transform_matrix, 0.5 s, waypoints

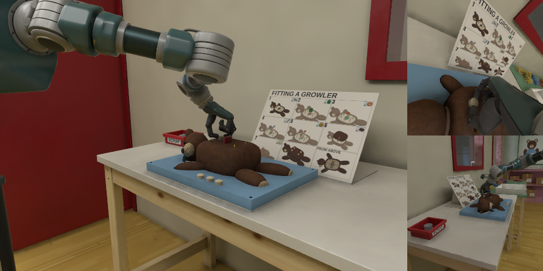R 534 -319 79, -3 0 -100, 64 -77 -1, 7, tips 18 31 107, 20 61 109, 6 45 63, -10 43 56, -22 42 51. Base. Camera -388 -809 308, 84 51 -20, 52 -86 -2
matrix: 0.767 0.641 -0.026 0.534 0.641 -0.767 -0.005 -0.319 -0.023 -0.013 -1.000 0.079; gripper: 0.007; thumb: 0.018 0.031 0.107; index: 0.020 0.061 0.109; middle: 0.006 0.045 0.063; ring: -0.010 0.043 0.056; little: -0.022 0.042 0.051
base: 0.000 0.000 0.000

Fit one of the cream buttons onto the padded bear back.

matrix: 0.767 0.641 -0.024 0.535 0.641 -0.768 -0.006 -0.319 -0.022 -0.011 -1.000 0.082; gripper: 0.009; thumb: 0.018 0.029 0.107; index: 0.020 0.063 0.110; middle: 0.006 0.045 0.062
